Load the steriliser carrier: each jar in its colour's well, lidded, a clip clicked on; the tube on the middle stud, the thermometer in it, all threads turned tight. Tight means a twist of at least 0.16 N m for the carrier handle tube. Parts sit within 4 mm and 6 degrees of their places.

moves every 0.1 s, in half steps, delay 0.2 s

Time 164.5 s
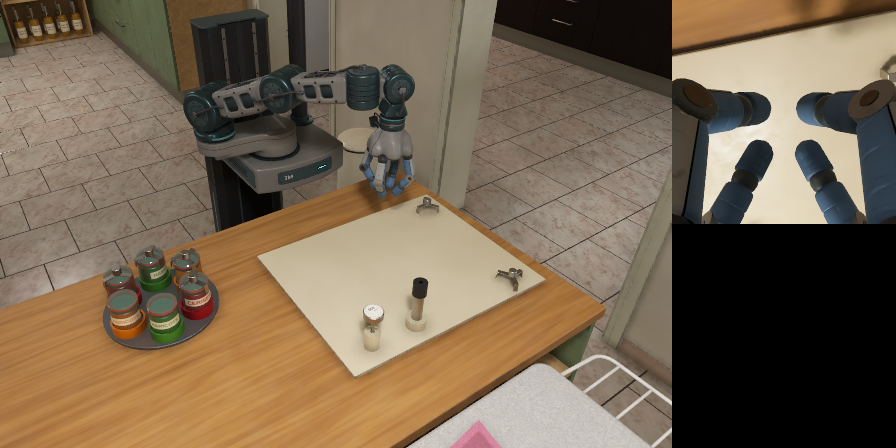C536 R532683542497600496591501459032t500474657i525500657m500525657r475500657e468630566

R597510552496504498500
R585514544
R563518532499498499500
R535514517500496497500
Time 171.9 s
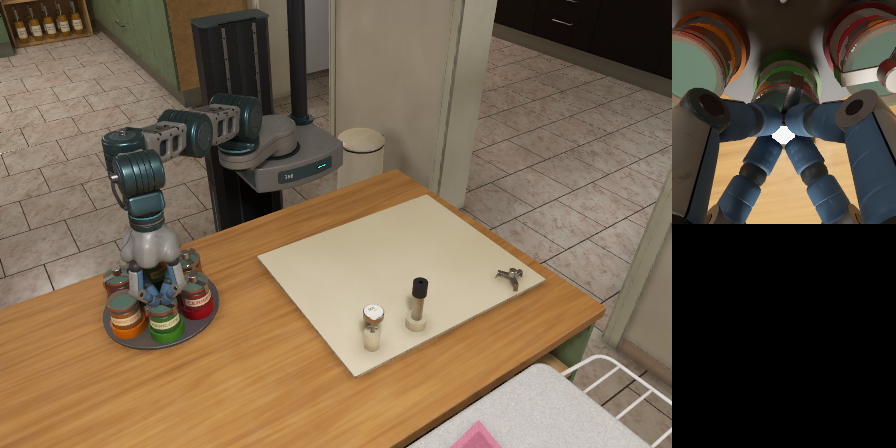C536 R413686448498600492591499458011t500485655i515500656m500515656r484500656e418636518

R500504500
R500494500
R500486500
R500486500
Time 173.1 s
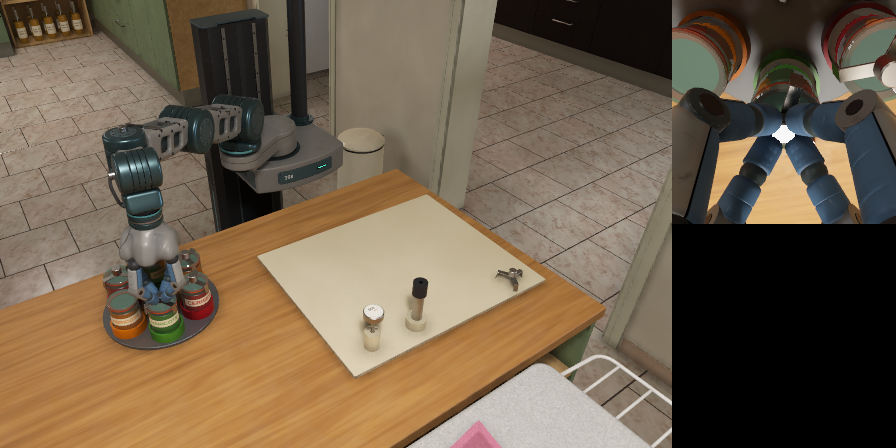C536 R413685448498600493591499458011t500485655i515500656m500515656r485500656e419634518

Rt500498500i502500500m500502500r498500500
Rt500496500i504500500m500504500r496500500
Rt500494500i507500500m500508500r493500500
R500502500t500492500i509500500m500508500r492500500
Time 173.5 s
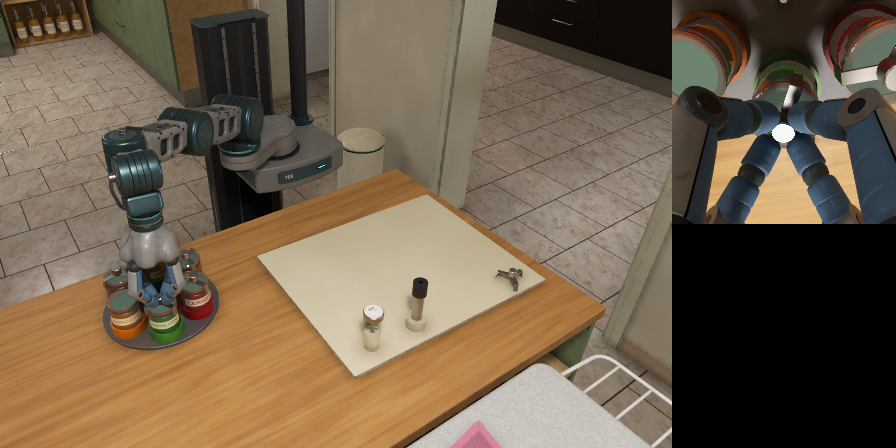C536 R413686448498600493591499458016t500482656i517500657m500517657r482500656e419635518

Rt500494501i506500501m500506501r494500501
R500498500t500498502r497500501
R504482502t500500501
R507468502m500501500
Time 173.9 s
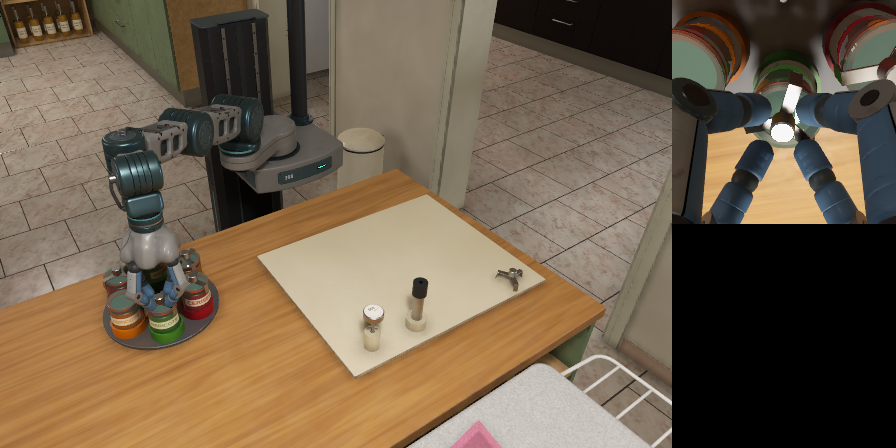C536 R413686447498600493591499458032t500474657i525500657m500525657r475500657e419635518

R506474503
Re517488495
Re523496492
Re527498494
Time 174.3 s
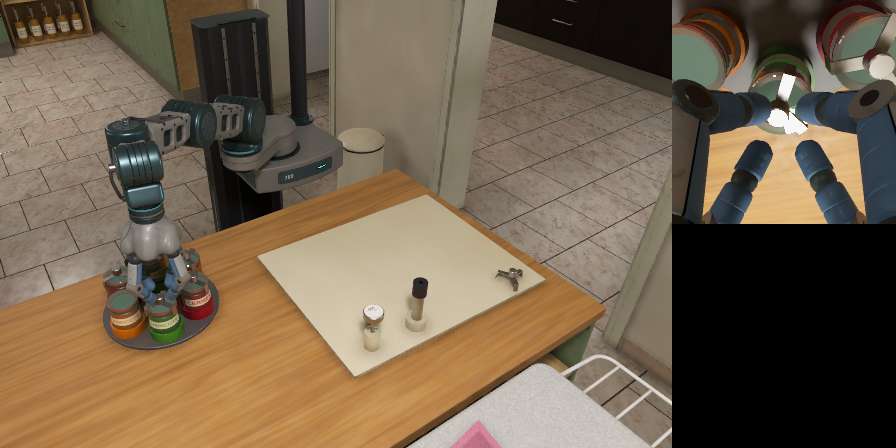C536 R414682448498600493591499458032t500475657i526500658m500526657r474500657e420631519

Re528498498
R499498499500500500500e527500500
R501500499e530498502
Re530500502
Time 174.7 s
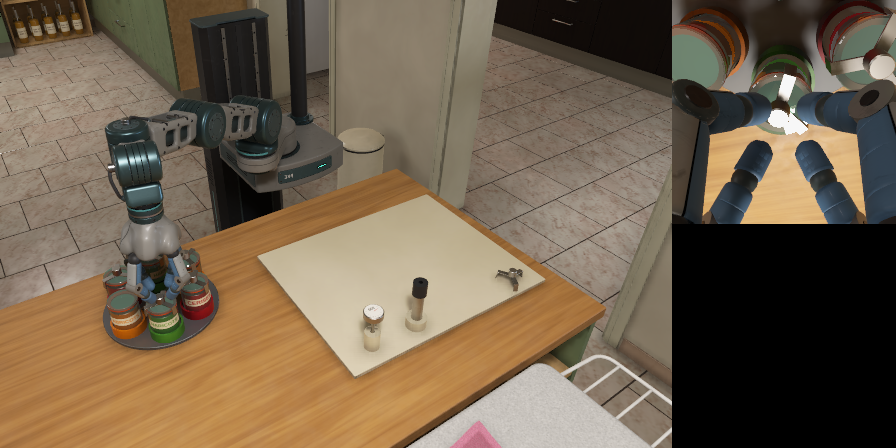C536 R414682448498600493591499458032t500474657i526500658m500526657r474500657e425630518

Re530502502
Re530502502
Re527500502
Re525504501
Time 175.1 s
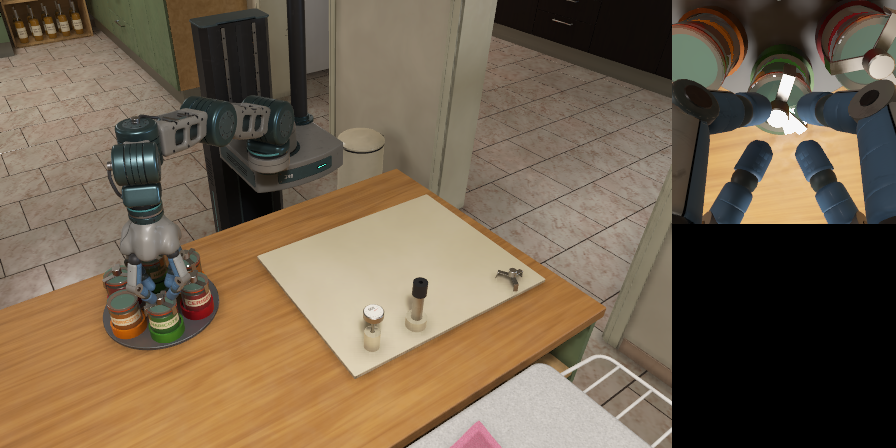C536 R414682448499600493591498458032t500474657i526500658m500526657r474500657e431629519

Re525500501
hold
Re516496499
Re514486501
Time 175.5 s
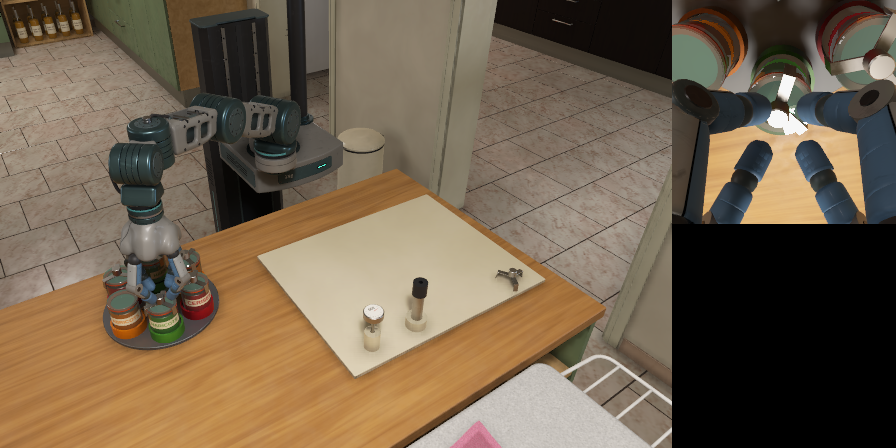C536 R414682448499600493591498458032t500474657i526500658m500526657r474500657e436628520

Re507476502
Rt500499500i501500500m500501500r499500500e496474504
R521494505500496500500
R562486514500490500500t500499500
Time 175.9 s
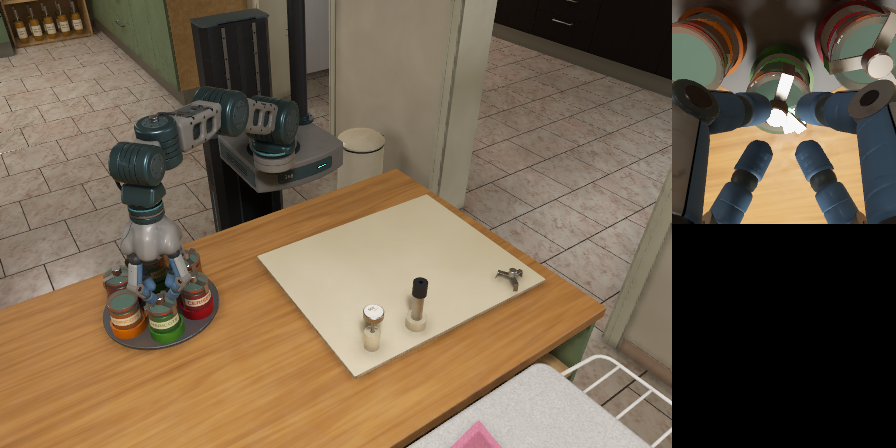C536 R415682448499600493591498458032t500474657i526500658m500526657r474500657e438624520

R600482522499486501500
R615488524497488503500
R614494525496490501500
R612498527496490501500
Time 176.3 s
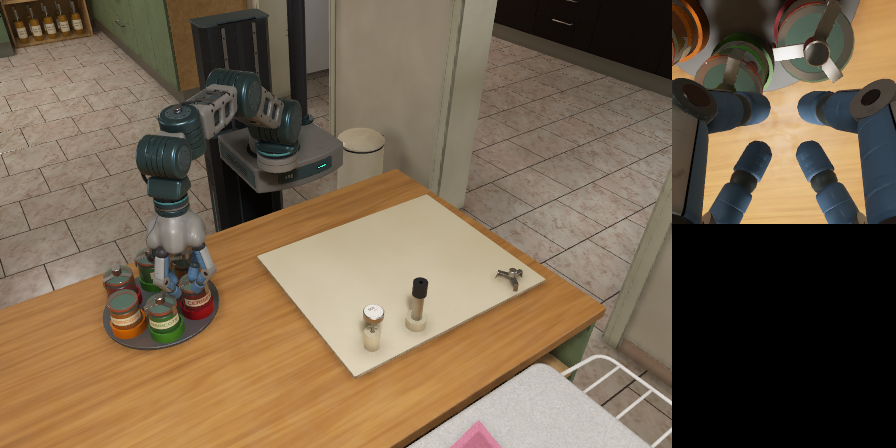C536 R429680451499600492593498465034t500473657i527500658m500527657r473500657e445616524

R612500527496488501500
R614502525497488500500
R614504525496488498500
R615504524496488498500
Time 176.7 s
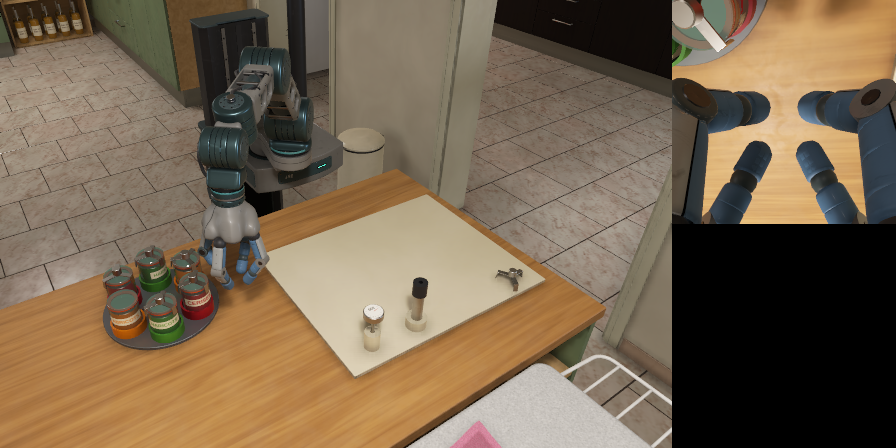C536 R452679456499599489596498472034t500473657i527500658m500527657r473500657e461607533

R617502525496488498500
R615502524496486498500
R612502527496486498500
R612504527496486498500
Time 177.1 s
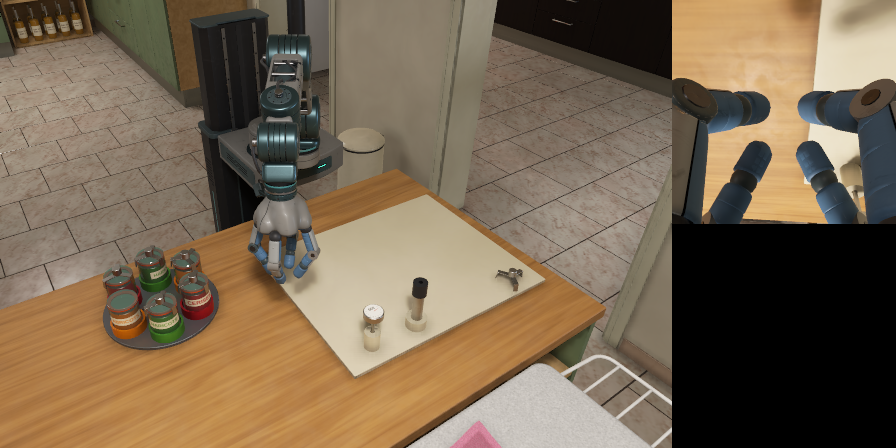C536 R476680461501599485598496480034t500473657i527500658m500527657r473500657e473603540

R614504525496488498500
R614504525496488498500
R614502525496488496500
R614502525496486496500
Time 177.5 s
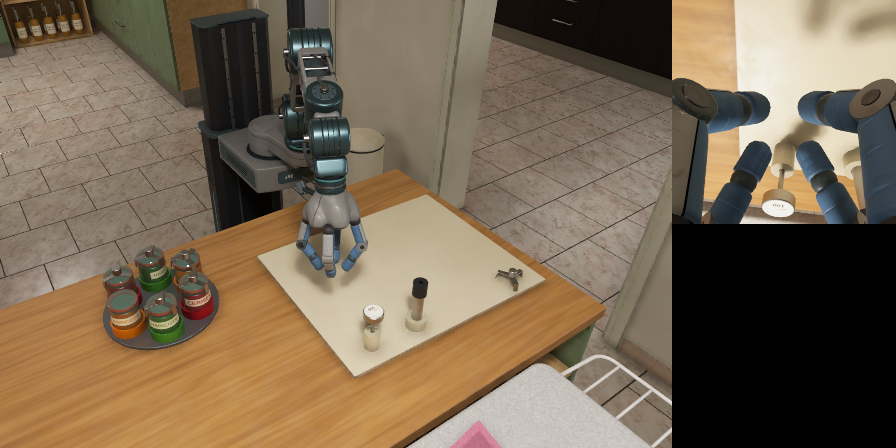C536 R497681466503598483599495489034t500473657i527500658m500527657r473500657e484601546

R614504525496488496500
R614504525496488496500
R614504525496488496500
R612502524496488496500
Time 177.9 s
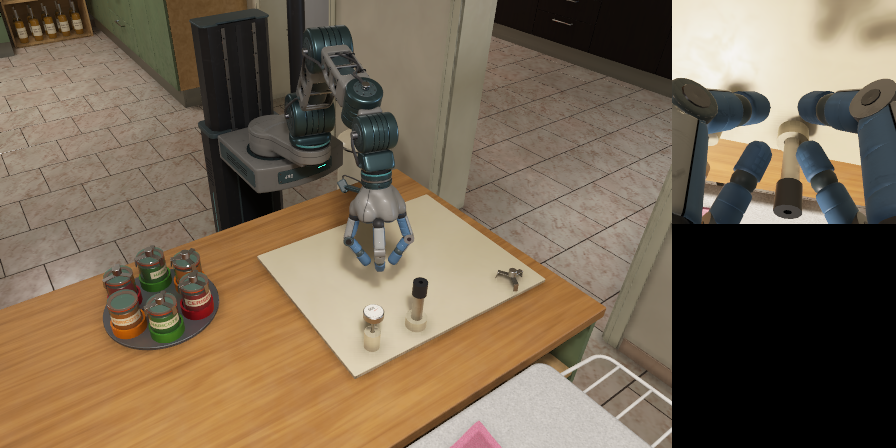C536 R523682472507598480600492499034t500473657i527500658m500527657r473500657e494601550

R614502525496490496500
R614502525496490496500
R612504527496490496500
R611504525496490496500
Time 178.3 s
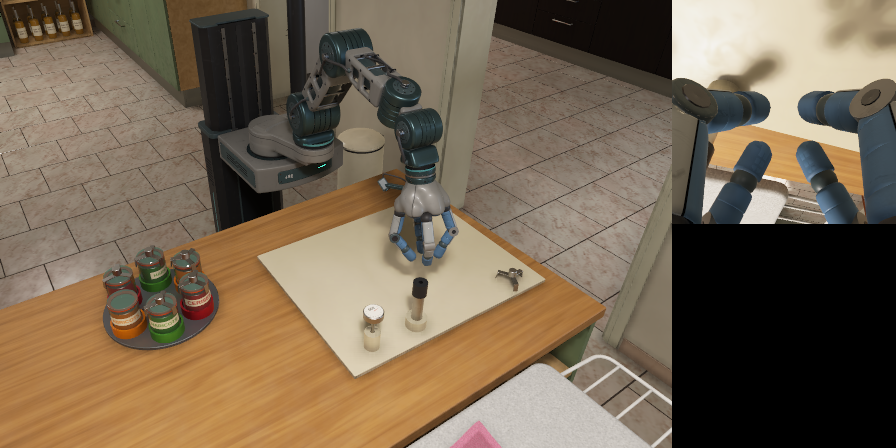C536 R547682477511597478599490507034t500473657i527500658m500527657r473500657e504604552

R614504525496490496500
R614506525497492494500
R611508525497492494500
R607510524497492494500
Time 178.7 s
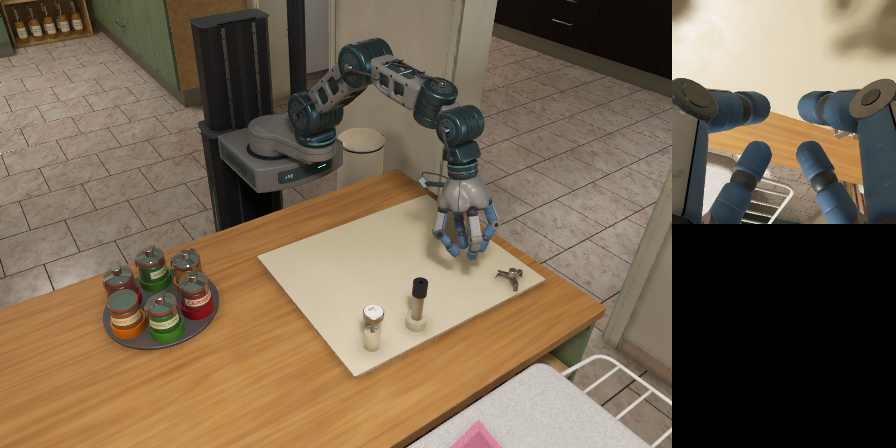C536 R568683481515596477598488513034t500473657i527500658m500527657r473500657e515609553

R590512520497494494500
R565516514497494497500
R537514507
hold
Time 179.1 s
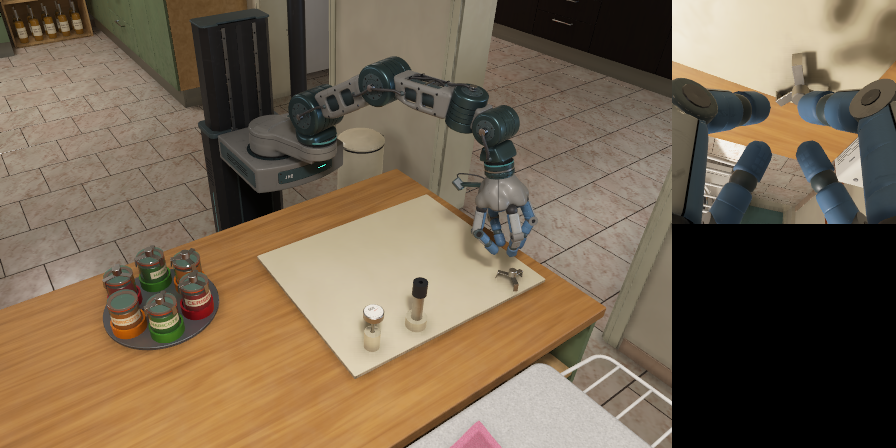C536 R591685487519595477597485519034t500473657i527500658m500527657r473500657e526620552

hold
R499498499
hold
hold
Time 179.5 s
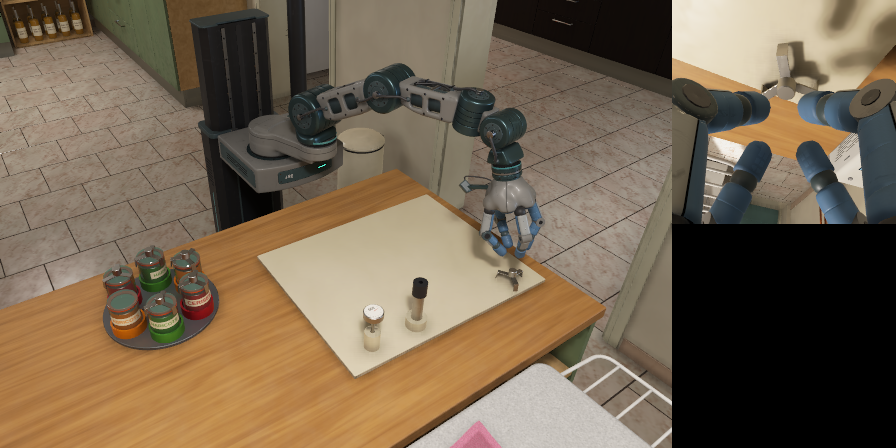C536 R594687487520595476597485520034t500473657i527500658m500527657r473500657e529624552

R504508493
R509518489
R509536489
R504546493
R501550499
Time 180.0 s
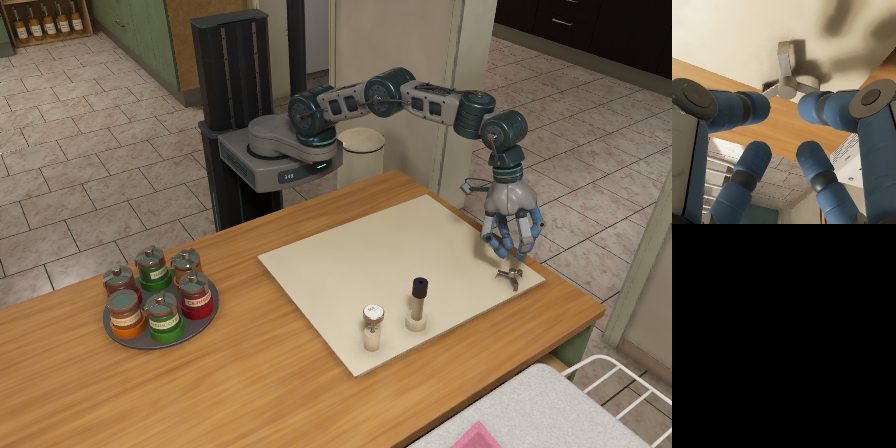C536 R595688486520595476597485520034t500473657i527500658m500527657r473500657e530627551

R501544499t500505500i493500500m500494500r506500500
R500534500t500511500i487500500m500488500r512500500
R500522500t500512500m500488500r512500500
R500510500t500503499i495500498m500495498r505500498
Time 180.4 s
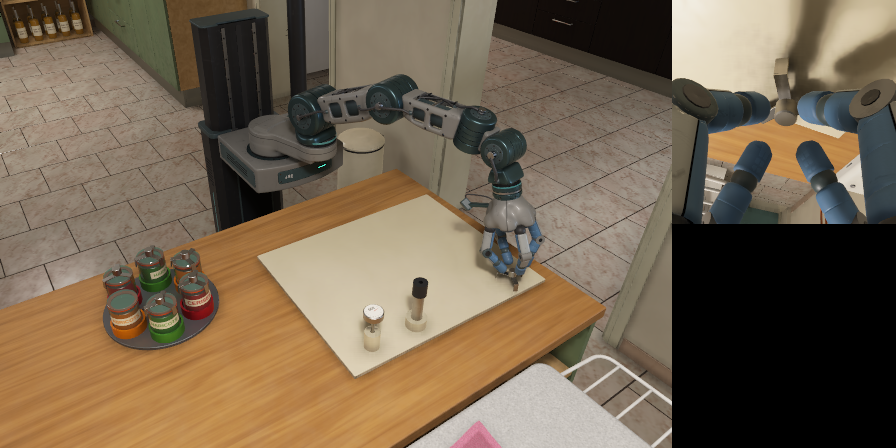C536 R596697485520595476597485520034t500473657i527500658m500527657r473500657e531630550

Rt500508495i486500492m500487493r513500493
Rt500515491i475500484m500476485r524500485
Rt500519489i470500480m500471481r530500481
Rr529500481
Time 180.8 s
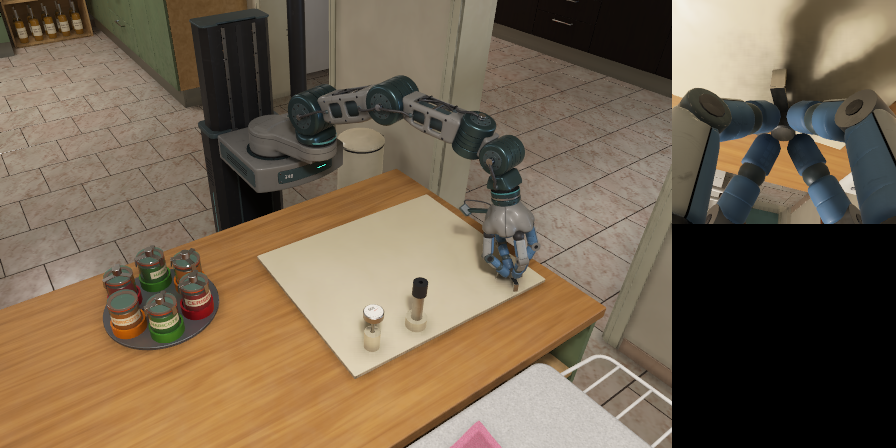C536 R596701485520595476597485520014t500483656i516500657m500516657r483500657e531630550

R494494500
R489484500
R468474495501504499500
R440468488501508499500
